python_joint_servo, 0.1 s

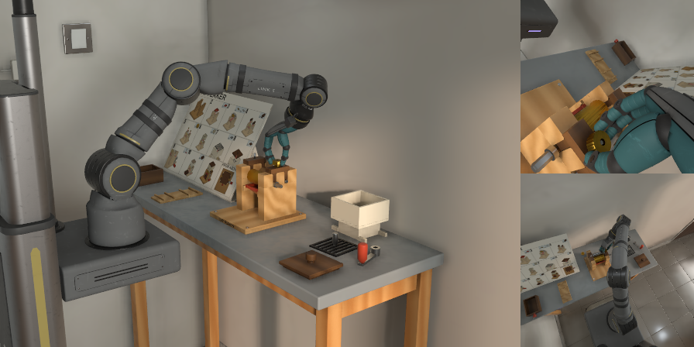R joints -3 37 -39 70 49 107 -134, 472 -72 163, 0 0 -100, -22 98 0, 21, tips 12 22 104, 20 55 105, 6 56 106. Torso joints 460. Base. Camera -492 -1412 610, 54 79 -28, 83 -56 -1
arm.servo_j([-0.052, 0.651, -0.675, 1.221, 0.847, 1.866, -2.346])
arm.gripper.move(0.021)
arm.move_thumb(0.012, 0.022, 0.104)
arm.move_index(0.020, 0.055, 0.105)
arm.move_middle(0.006, 0.056, 0.106)
torso.move(0.460)
base.move(0.000, 0.000, 0.000)

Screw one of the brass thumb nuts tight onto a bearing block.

arm.servo_j([-0.168, 0.451, -0.773, 1.531, 0.931, 1.534, -1.993])
arm.gripper.move(0.004)
arm.move_thumb(0.014, 0.032, 0.103)
arm.move_index(0.019, 0.050, 0.104)
arm.move_middle(0.006, 0.052, 0.104)
